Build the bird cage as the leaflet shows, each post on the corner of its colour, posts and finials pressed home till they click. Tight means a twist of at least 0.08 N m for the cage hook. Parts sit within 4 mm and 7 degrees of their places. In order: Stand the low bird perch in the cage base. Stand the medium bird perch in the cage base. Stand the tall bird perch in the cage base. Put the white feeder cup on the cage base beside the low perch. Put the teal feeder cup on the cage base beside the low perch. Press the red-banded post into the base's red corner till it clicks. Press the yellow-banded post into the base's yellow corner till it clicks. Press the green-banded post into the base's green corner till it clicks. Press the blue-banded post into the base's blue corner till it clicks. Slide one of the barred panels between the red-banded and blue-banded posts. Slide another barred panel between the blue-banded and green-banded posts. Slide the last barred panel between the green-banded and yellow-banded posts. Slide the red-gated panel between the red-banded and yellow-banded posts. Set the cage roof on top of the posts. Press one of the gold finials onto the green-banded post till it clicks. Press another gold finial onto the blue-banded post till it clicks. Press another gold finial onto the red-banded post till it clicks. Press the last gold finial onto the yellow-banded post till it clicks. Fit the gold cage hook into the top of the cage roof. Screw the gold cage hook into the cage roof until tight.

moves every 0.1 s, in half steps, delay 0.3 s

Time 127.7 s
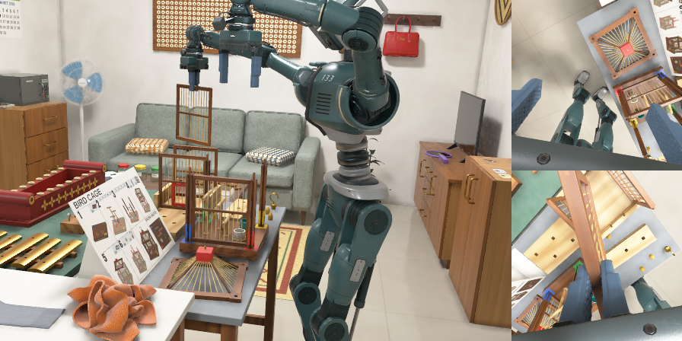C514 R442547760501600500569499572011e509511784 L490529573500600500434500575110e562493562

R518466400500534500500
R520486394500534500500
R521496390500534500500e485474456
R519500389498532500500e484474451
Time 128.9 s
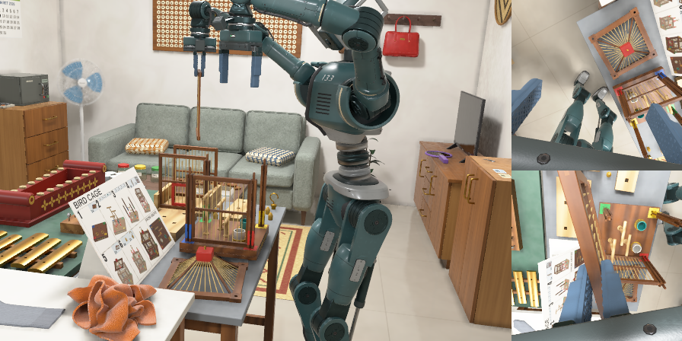C514 R453536697501600500600499507011e498496753 L490529573500600500434500575110e562493562

R510536447500520502500
R505522466500512502500
R503510486
hold
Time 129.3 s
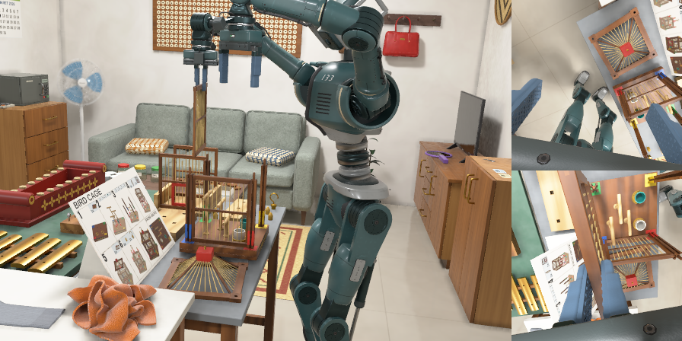C514 R456546680501600500599499487011e495496743 L490529573500600500434500575110e562493562

hold
hold
R498500500
R498504500
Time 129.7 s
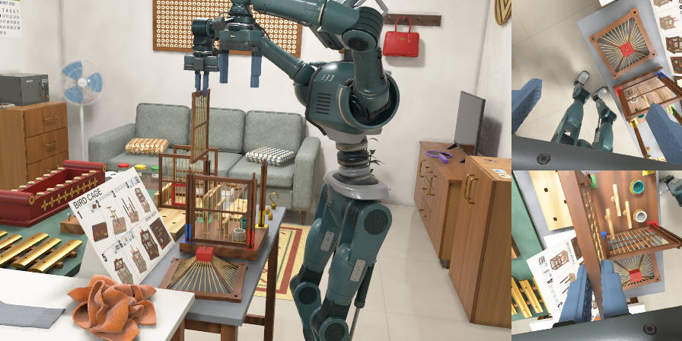C514 R457548677500600500599500483011e495497742 L490529573500600500434500575110e562493562

R498510500
R498512502
R498510502
R500510500
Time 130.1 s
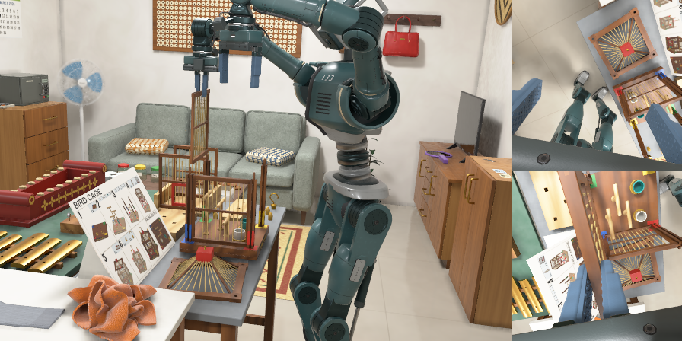C514 R457549677500600500599500483011e494497742 L490529573500600500434500575110e562493562

R500510500
R500510500
R500510500
R500512500
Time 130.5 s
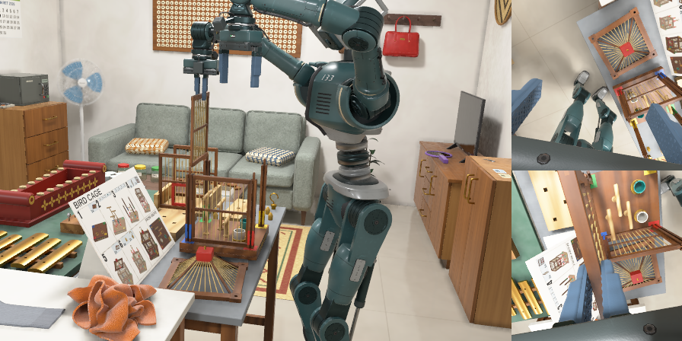C514 R456552677500600500599500483011e494498742 L490529573500600500434500575110e562493562

R500512500
R500510500
R500510500
R500510500
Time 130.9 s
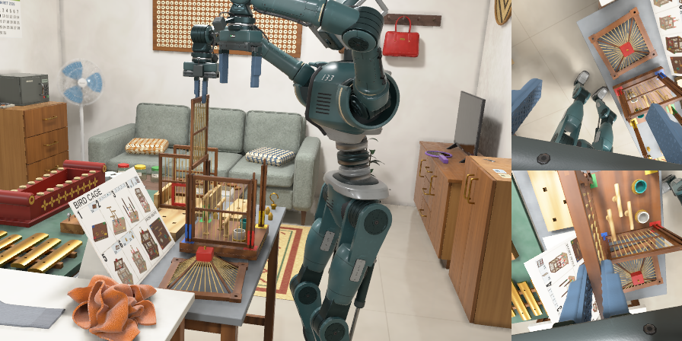C514 R456554677500600500599500483011e493499742 L490529573500600500434500575110e562493562

R500510500
R500510500
R500512500
R500510500
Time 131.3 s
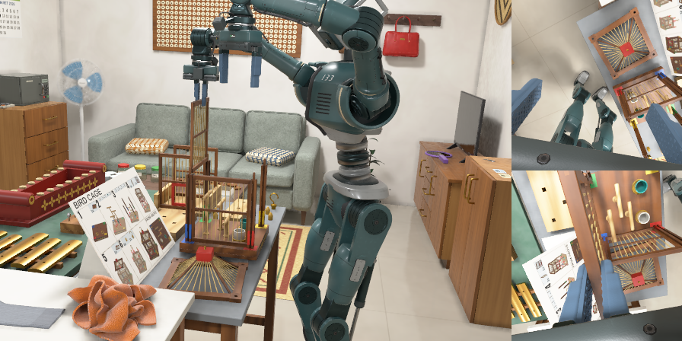C514 R456556677500600500599500483011e493500743 L490529573500600500434500575110e562493562

hold
hold
hold
R500516500
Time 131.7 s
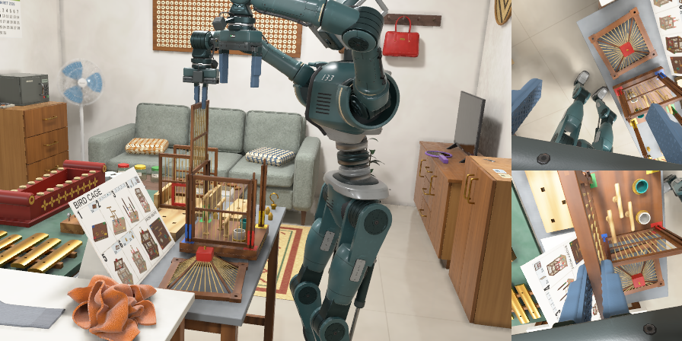C514 R456558677500600500599500483011e493501743 L490529573500600500434500575110e562493562

R500536500
R500556502
R500566502
R500570500e488522497
R500570500e489522493
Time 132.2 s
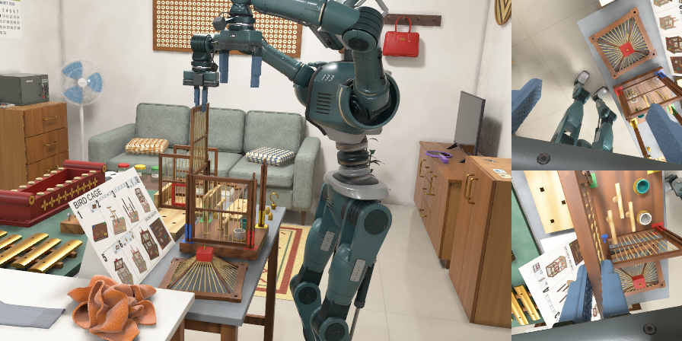C514 R456563677500600500599500483011e491503743 L490529573500600500434500575110e562493562

R500572500e487526493
R500570500
R500570500
R500570500
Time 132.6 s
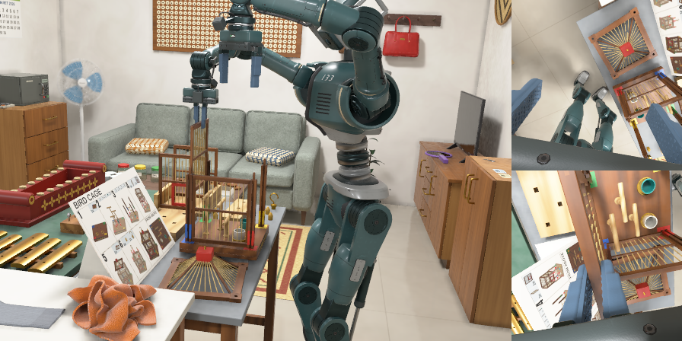C514 R456578677500600500599500483011e489509743 L490529573500600500434500575110e562493562

R500570500
R500570500
R500570500
R500566500
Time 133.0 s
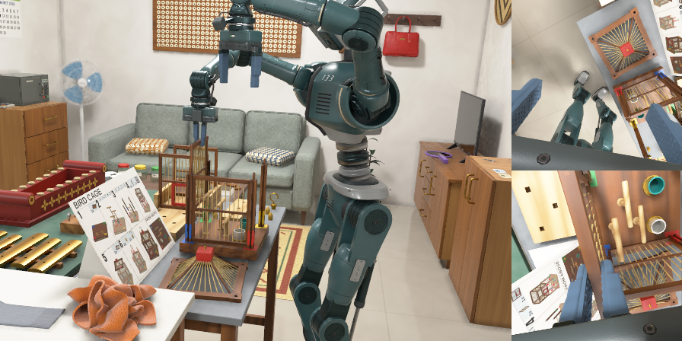C514 R456595677500600500599500483011e486515741 L490529573500600500434500575110e562493562

R500554500
R500540500
R500526500e496510489
R500518500
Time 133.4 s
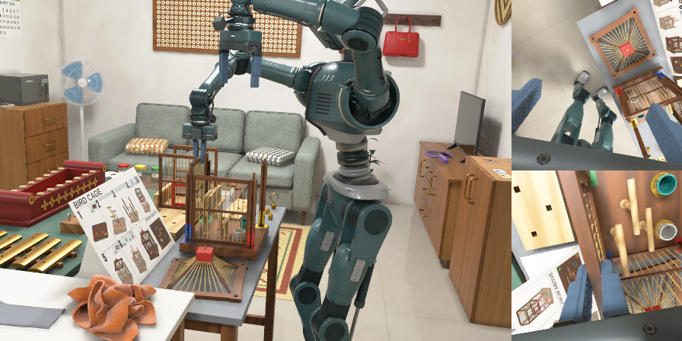C514 R456608677500600500599500483011e484523739 L490529573500600500434500575110e562493562

R500508500
hold
hold
R500500500500500498523
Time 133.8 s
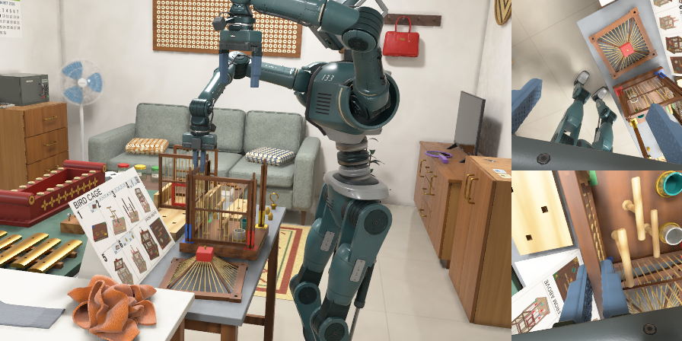C514 R456614677500600500599500483011e483524738 L490529573500600500434500575110e562493562

hold
hold
hold
hold
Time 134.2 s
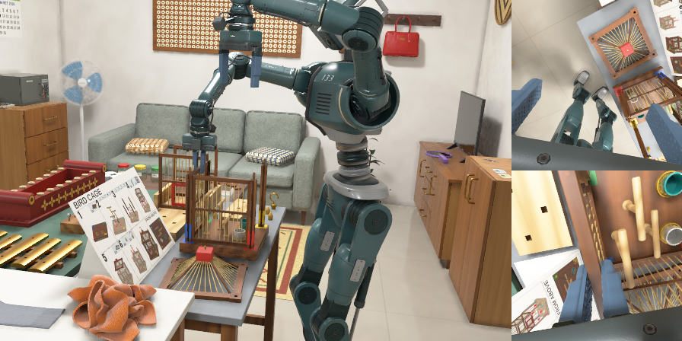C514 R456614677501600500599499483020e483525738 L490529573500600500434500575110e562493562

hold
R500498500
R500482500
R500464500500502502500
R500442500500506500500
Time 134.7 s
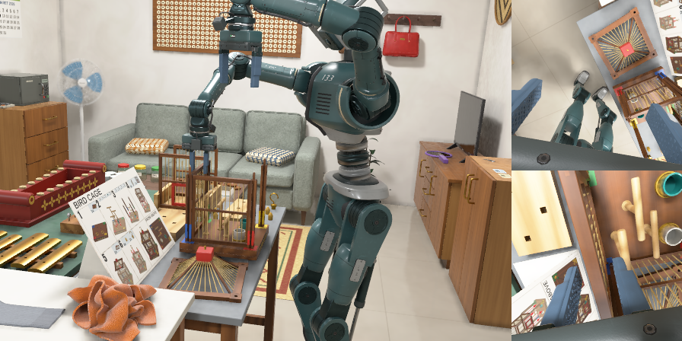C514 R456614677501600500599499483034e483525738 L490529573500600500434500575110e562493562

R501432506500512500500
R495442530500522500500
R489460557500532500500
R485480583500538498500
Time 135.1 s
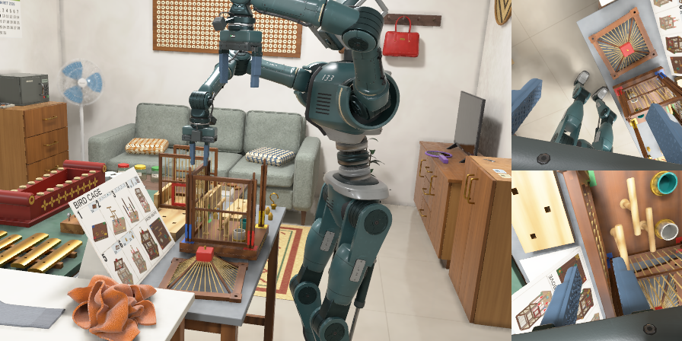C514 R456601678500600500597500477034e485519741 L490529573500600500434500575110e562493562

R484494597500538498500
R484500601500536500500e523508579
R483500603502536500500e527512580
R483500603502536500500e528522576
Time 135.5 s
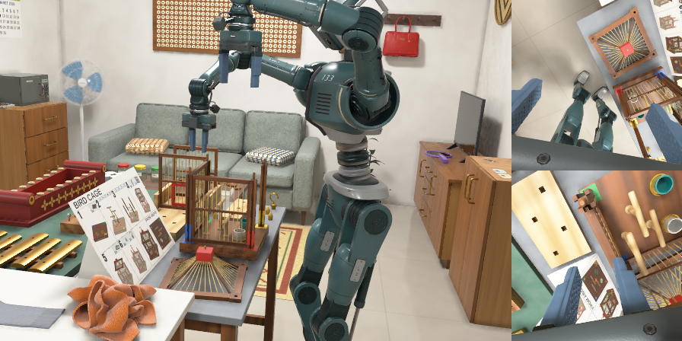C514 R453597693501600500589499455034e488516754 L490529573500600500434500575110e562493562

R483500603500536500500e532524575
R481500604500536498500e534522567
R481500604500538500500e534518559
R484500601502538500500e536526557
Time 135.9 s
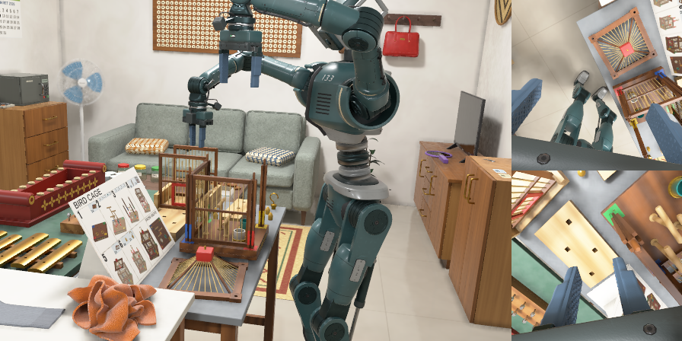C514 R450597715500600500574500433034e495520771 L490529573500600500434500575110e562493562

R484500601502536500500
R481502602500536500500
R481502602500536500500
R484504601502536500500
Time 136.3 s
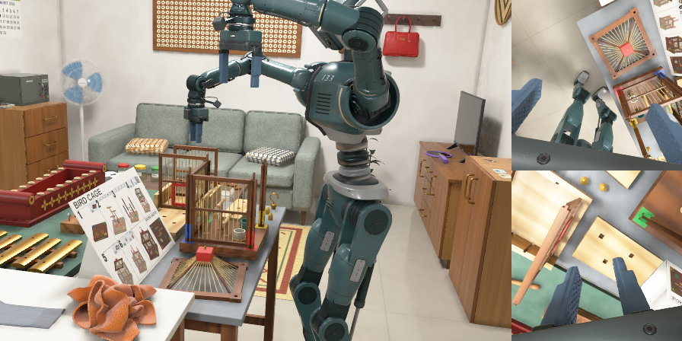C514 R446597737500600500553500415034e502525783 L490529573500600500434500575110e562493562

R483508603502536498500
R483512603500536498500
R482514600500536500500
R482516598502536502500
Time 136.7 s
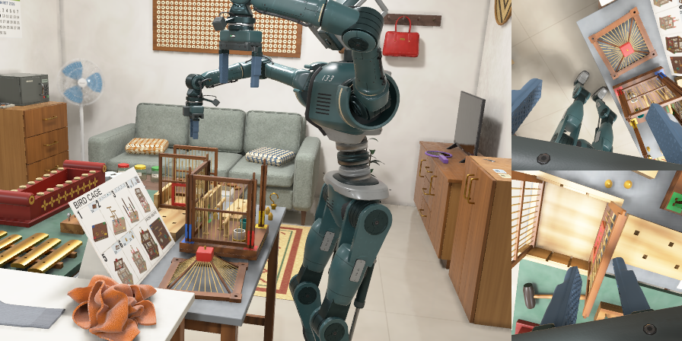C514 R443598759501600501528500404034e509528790 L490529573500600500434500575110e562493562

R482518598502536500500
R483520595500534500500
R485518583500532500500
R490512563502524500500
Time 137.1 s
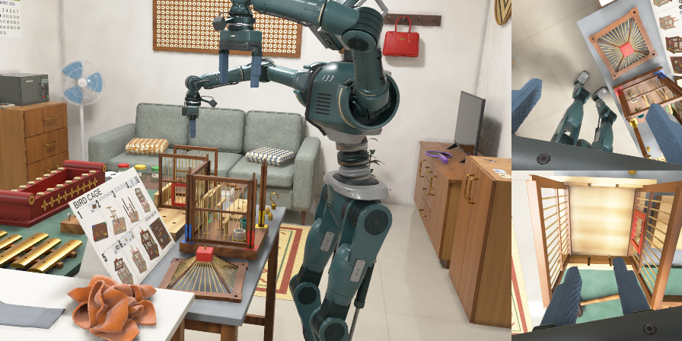C514 R439601780502600500502500400034e511531792 L490529573500600500434500575110e562493562

R493508541502516500500
R495504521
hold
hold
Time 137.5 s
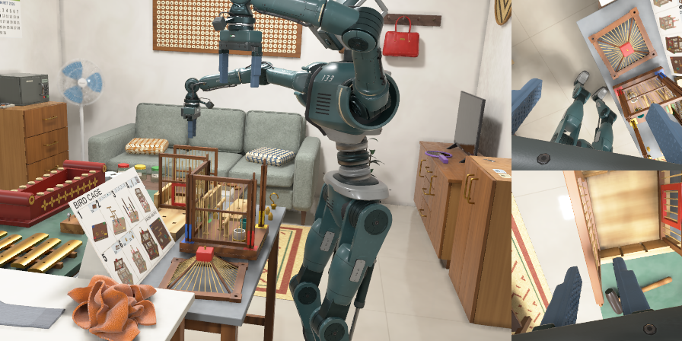C514 R437605794502600500483500401034e509534791 L490529573500600500434500575110e562493562

hold
R506512499
R515524499
R519536498500500502500
R519542498
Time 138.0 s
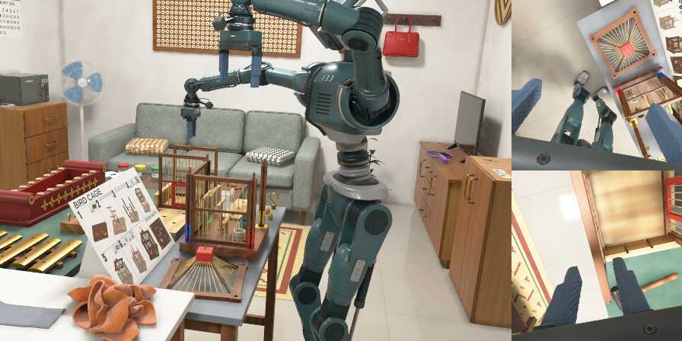C514 R437605795502600500482500402034e509534791 L490529573500600500434500575110e562493562

R515544497
R509542498
R502536498
R500528500
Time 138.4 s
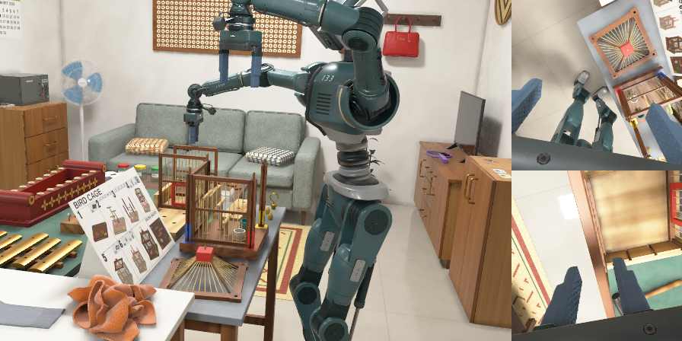C514 R441613795501600500483500402034e512536794 L490529573500600500434500575110e562493562

R500514500
R500504500
R500500500
hold
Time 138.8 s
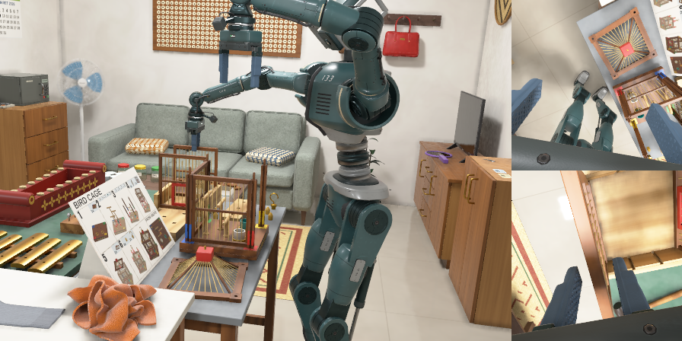C514 R441620795501600500482500402034e511538793 L490529573500600500434500575110e562493562

R500500500500500500466
hold
hold
hold
hold
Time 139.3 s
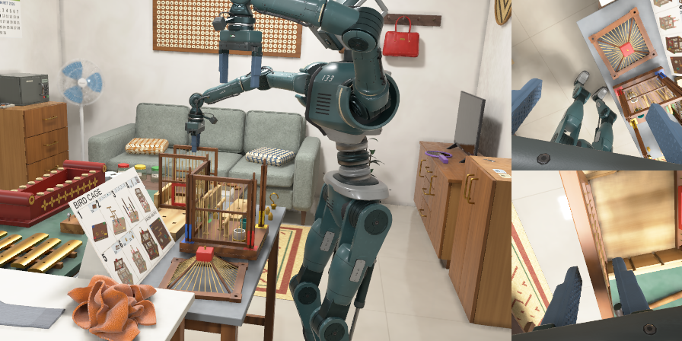C514 R441620795501600500482500402020e511538793 L490529573500600500434500575110e562493562

hold
R500498500
R500482500
R500462500
R500436500
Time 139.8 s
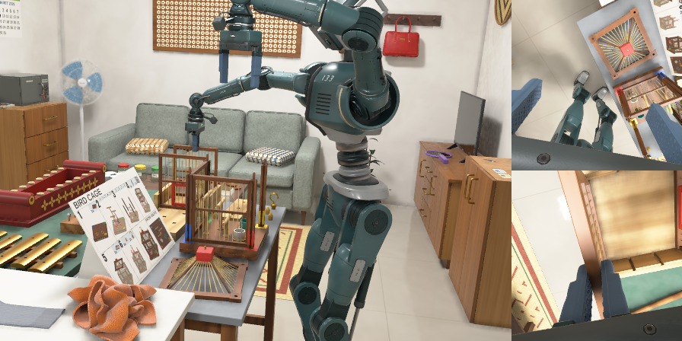C514 R441620795501600500482500402011e511538793 L490529573500600500434500575110e562493562

R501418496
R505406487
R512402474
R519404461
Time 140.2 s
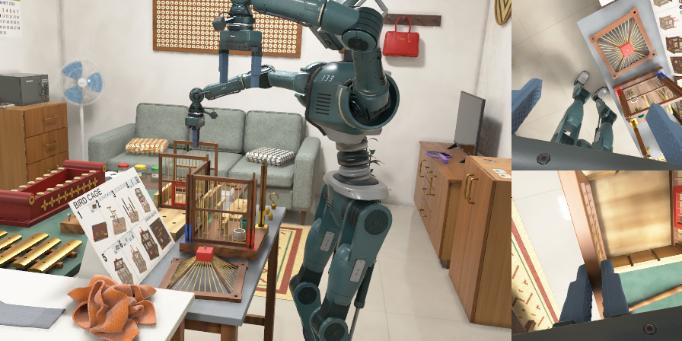C514 R441610795501600500482500402011e514535795 L490529573500600500434500575110e562493562

R523408454e517472508
R523408452e515474505
R524408450
R524412450
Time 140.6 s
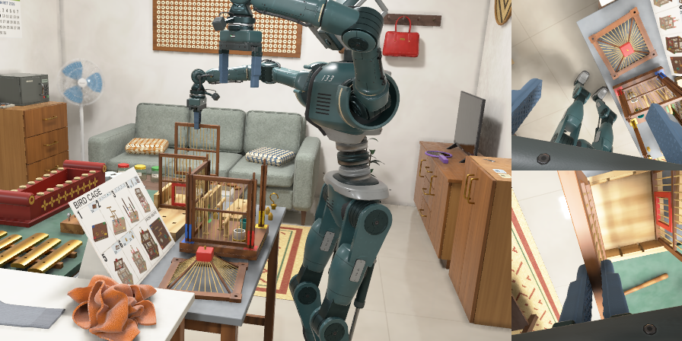C514 R444590789500600501482501402011e519530798 L490529573500600500434500575110e562493562

R524410448
R525410444
R527414443
R531424433
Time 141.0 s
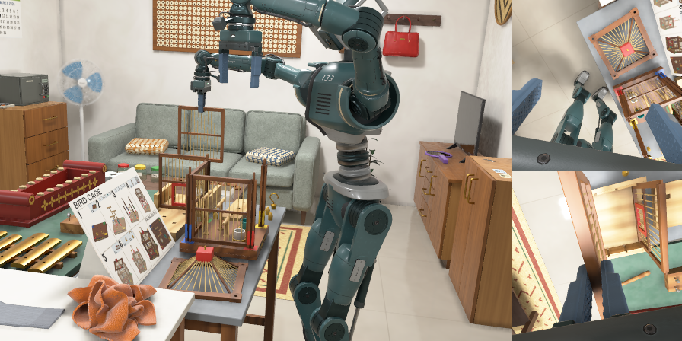C514 R450568777500600500482501402011e520526798 L490529573500600500434500575110e562493562

R536438424e494470488
R540456415e494472488
R543472409e491476486
R546488406e489480485
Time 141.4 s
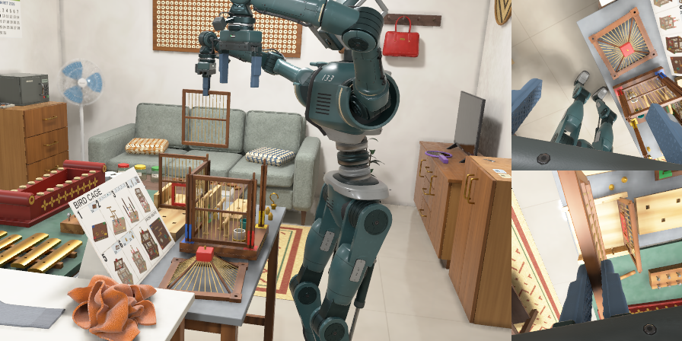C514 R456552763500600501482501402011e519520796 L490529573500600500434500575110e562493562

R546496404
R546500404
R546502404
R544500403
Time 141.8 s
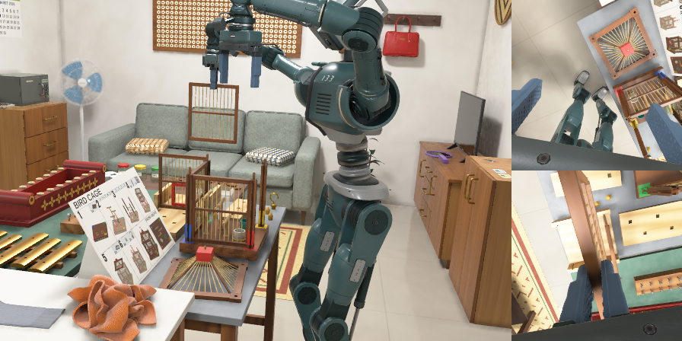C514 R464548746500600501482501402011e517516793 L490529573500600500434500575110e562493562

R547500402e474464459
R547500402e474460453
R544500405e473462449
R541500411e473464447
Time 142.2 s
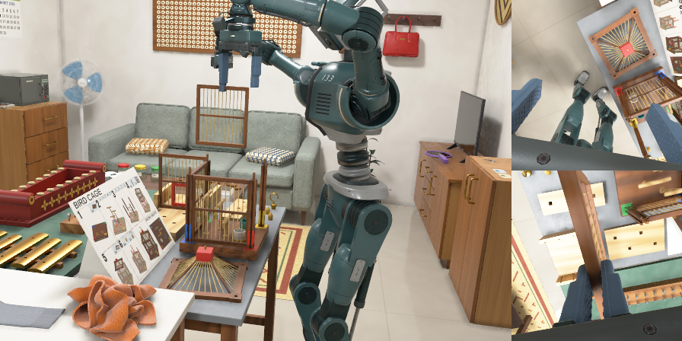C514 R475548723499600501483501402011e512510786 L490529573500600500434500575110e562493562

R539500419
R528500439
R520500457
R509500479
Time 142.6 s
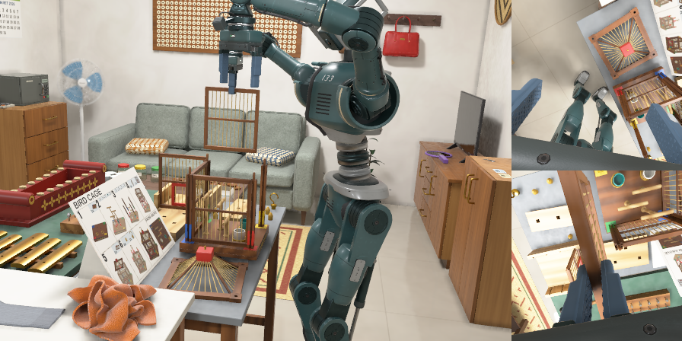C514 R484548704499600501483501401011e506502775 L490529573500600500434500575110e562493562

R503500495
hold
hold
hold
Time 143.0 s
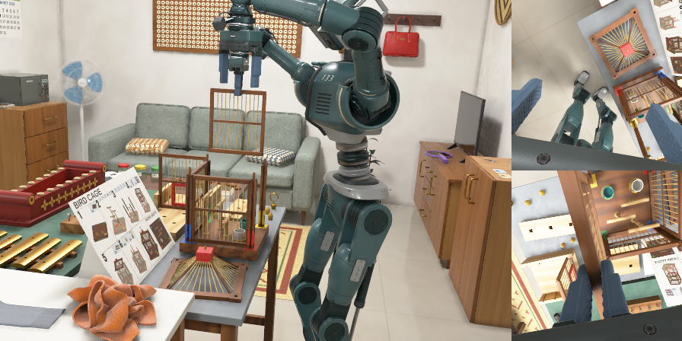C514 R486548698499600500483500401011e504500771 L490529573500600500434500575110e562493562

R498504500
R498508500
R500512500
R500512500
R500510500
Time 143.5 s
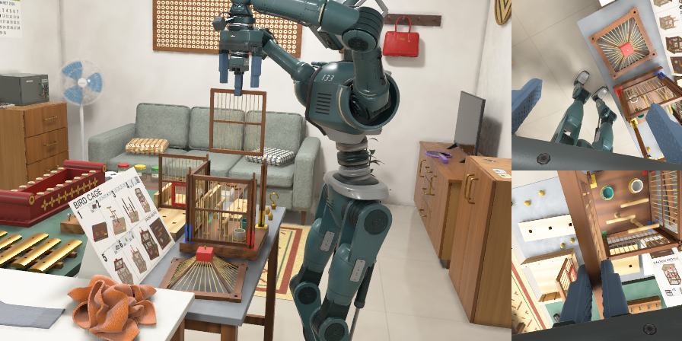C514 R486548698499600500483500401011e504500771 L490529573500600500434500575110e562493562

R500510500
R500510500
R500510500
R500510500
